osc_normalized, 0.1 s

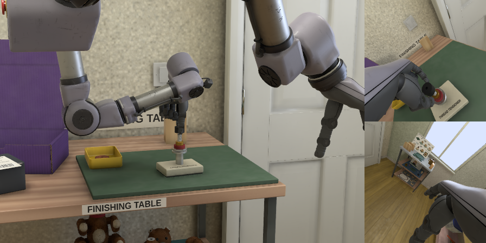R 487 -386 271, 0 0 -100, 100 0 0, 96, tips 15 -12 123, 26 105 124, 5 106 125, -16 106 122, -40 102 103. L 390 389 153, 1 2 -100, -3 -100 -2, 22, tips 15 -21 125, 23 -72 126, 5 -44 74, -11 -40 66, -27 -37 59. Base. Camera -78 -1260 524, 27 94 -20, 96 -28 0

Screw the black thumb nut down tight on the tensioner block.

[0.000, 0.000, 0.000, 0.000, 0.000, 0.000, -1.00, 0.000, 0.000, 0.000, 0.000, 0.000, 0.000, 0.000, 0.000, 0.000, 0.000, 0.000, 0.000, 0.000, 0.000, 0.000, 0.001, -0.003, 0.000, 0.001, 0.006, 0.035, 0.54, 0.000, 0.000, 0.000, 0.000, 0.000, 0.000, 0.000, 0.000, 0.000, 0.000, 0.000, 0.000, 0.000, 0.000, 0.000, 0.000, 0.000, 0.000]
